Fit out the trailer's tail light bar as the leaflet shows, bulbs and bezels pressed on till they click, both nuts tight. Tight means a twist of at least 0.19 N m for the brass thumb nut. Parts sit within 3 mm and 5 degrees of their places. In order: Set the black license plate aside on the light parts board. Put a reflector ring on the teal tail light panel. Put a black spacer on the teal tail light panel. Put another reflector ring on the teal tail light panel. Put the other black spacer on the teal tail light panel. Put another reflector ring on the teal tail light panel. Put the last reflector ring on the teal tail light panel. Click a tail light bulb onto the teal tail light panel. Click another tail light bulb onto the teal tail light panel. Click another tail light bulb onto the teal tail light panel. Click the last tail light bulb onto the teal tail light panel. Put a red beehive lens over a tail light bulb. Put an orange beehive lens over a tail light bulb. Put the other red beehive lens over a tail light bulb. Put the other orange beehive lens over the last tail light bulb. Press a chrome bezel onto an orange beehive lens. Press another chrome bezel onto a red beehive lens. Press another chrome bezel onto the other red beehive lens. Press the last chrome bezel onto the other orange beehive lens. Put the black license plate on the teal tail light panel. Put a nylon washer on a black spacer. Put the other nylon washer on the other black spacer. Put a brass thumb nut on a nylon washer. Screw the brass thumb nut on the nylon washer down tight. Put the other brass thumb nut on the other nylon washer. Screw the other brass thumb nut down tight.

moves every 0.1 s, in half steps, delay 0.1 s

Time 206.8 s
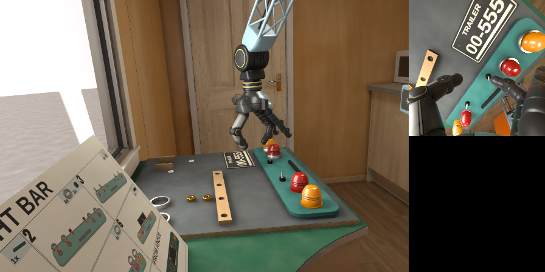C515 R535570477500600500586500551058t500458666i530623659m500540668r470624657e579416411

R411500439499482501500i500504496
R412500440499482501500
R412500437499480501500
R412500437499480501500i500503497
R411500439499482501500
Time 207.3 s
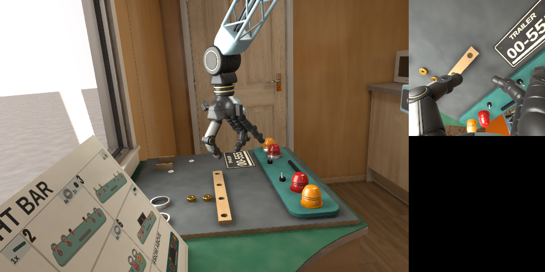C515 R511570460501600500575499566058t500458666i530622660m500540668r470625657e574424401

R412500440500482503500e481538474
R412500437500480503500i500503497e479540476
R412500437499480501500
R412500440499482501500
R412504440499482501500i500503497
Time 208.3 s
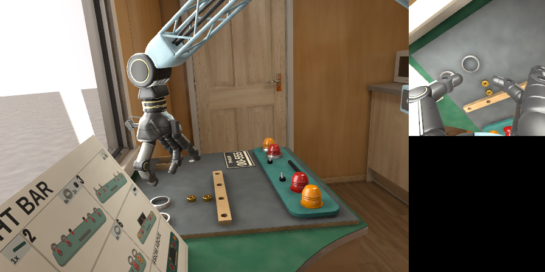C515 R466573428501600501550499587059t500458666i530618663m500540668r470625657e561448393

R493520496
R500512500
hold
hold
hold
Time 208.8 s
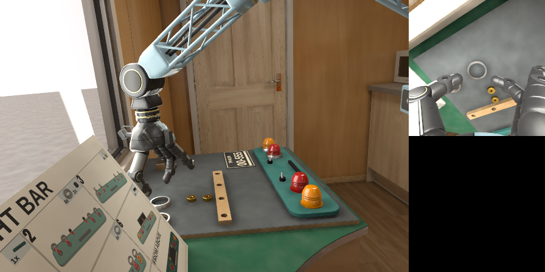C515 R463577426500600500549500587059t500458666i530619662m500540668r470625657e559452393

hold
R501510501500498500500
R501522501
R503536503
R501542501e492524494
R501540501
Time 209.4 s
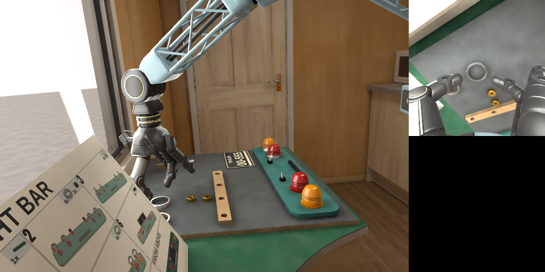C515 R463582427500600500548500588059t500458666i530619662m500540668r470625657e558454393

R500532500t500502497m500498497
R501520501t500505492m500495492
R500510500t500509493m500492493
R500504500t500510495m500490496
R500500500t500508498m500496499
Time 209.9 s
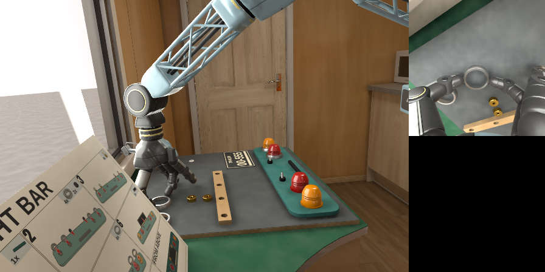C515 R463589427500600500548500588049t500463660i530619662m500534661r470625657e556459393

Rt500500504i500504496m500492497r500497502
Rt500506502i500501499m500482492r500494505
R501498501t500513499i500497502m500474488r500493506
Rt500515497i500495504r500492506
Rt500518492i500495504m500475489r500492506
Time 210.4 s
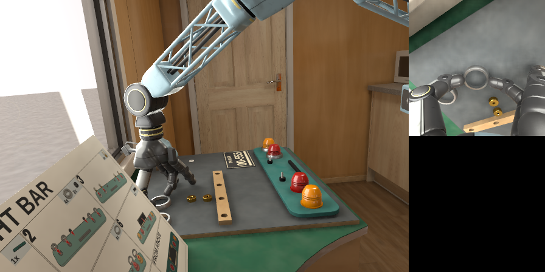C515 R463588427500600500548500588047t500462663i530616665m500533660r470620661e556458393

R499502499t500518489i500497502r500492506
Ri500498501r500492505
R500500500i500498501r500492505
Ri500497502r500492505
Ri500495503r500492505
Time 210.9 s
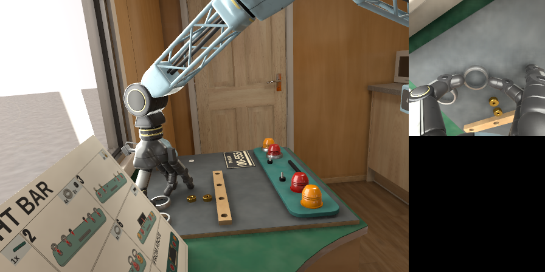C515 R463589427500600500548500588047t500462662i530609669m500533661r470608670e556458393

Ri500495503r500492505
R500498500
R500494500i500497502r500495502
R500484500
R503470500499498501500
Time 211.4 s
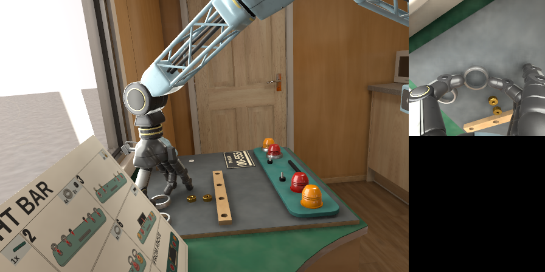C515 R463588427501600500548499588048t500462661i530604673m500533661r470601674e556458393

R516452499499484501500r500496502
R534442501500466500500i500501499
R564444500500452500500
R592454498500446500500
R608468496501442499500i500498501e561406500
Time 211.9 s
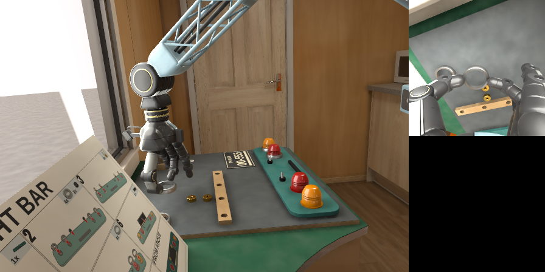C515 R473575427499600500523501597047t500463661i530603673m500533661r470595676e566439394

R612478498501440499500e559416504
R613490499501442499500
R613494499501442499500t500518491i500497501
R613496499501442499500
R615498498500442497500
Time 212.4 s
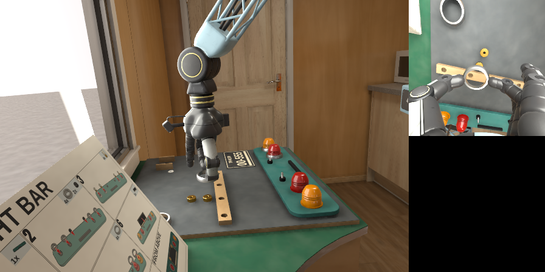C515 R500571426499600500475500597047t500463661i530601674m500533661r470595676e578421397

R613500499500442497500i500497501
R613500499501442499500i500496502
R615500498501442499500
R615500498500442497500
R613500499500442497500
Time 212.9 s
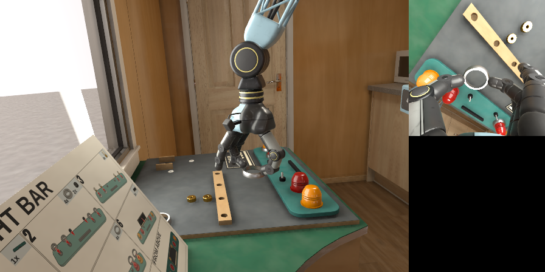C515 R530571426499600500428499569047t500463661i530596676m500533661r470595677e592405407

R608500499500444497500
R592498498501458499500
R571500499501476499500
R541508499
R514514500
